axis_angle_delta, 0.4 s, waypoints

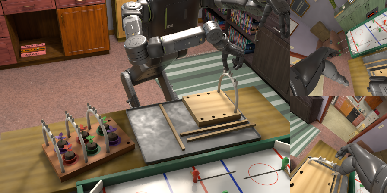R 476 20 220, 1 6 -100, 26 96 6, 24, tips 15 27 124, 24 66 125, 7 66 125, -10 40 66, -21 39 59. L 599 82 426, -1 0 -100, -100 0 1, 96, tips 15 12 123, 21 -106 124, 4 -106 125, -13 -107 122, -28 -104 102. Base. Camera 1406 -931 979, -71 40 -58, 50 87 -2

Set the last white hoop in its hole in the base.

right position: 0.1 -0.2 -2.2; rotation: 0.04 0.01 1.00 0.8; gripper: 2.3; thumb: 0.0 0.0 0.0; index: 0.0 0.0 0.0; middle: 0.0 -0.1 0.0; little: 0.0 0.0 0.0
left position: 0.0 0.0 0.0
base: 0.0 0.0 0.0
